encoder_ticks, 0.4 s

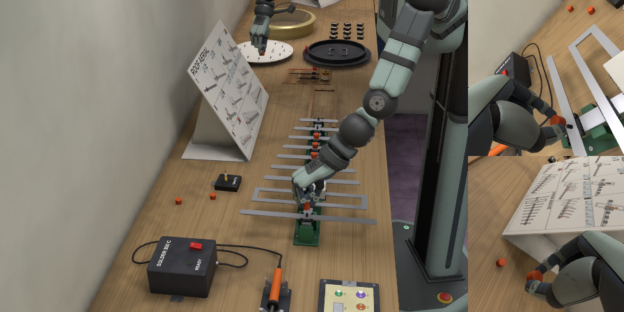R joints 85 81 87 101 53 -21 -126, 432 -350 923, 0 0 -100, 50 87 0, 4, tips 13 27 104, 13 50 105, 6 38 52, -9 36 47. L joints 141 50 -29 99 -18 0 -54, 440 500 893, 0 0 -100, -100 -1 0, 4, tips 13 -28 104, 13 -50 105, 5 -37 53, -8 -36 47. Torso joints 767. Base. Camera 648 1535 1638, -5 -86 -51, -100 8 -5
3017,2974,3041,3196,2654,1809,617,4,13,27,104,13,50,105,6,38,52,-9,36,47,3648,2622,1723,3177,1848,2050,1437,4,13,-28,104,13,-50,105,5,-37,53,-8,-36,47,767,0,0,2048

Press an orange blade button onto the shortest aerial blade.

3017,2975,3041,3196,2654,1810,617,0,14,35,102,14,43,103,6,38,52,-9,36,47,3636,2632,1728,3171,1841,2056,1429,0,14,-35,102,14,-43,103,5,-37,53,-8,-35,47,767,0,0,2048
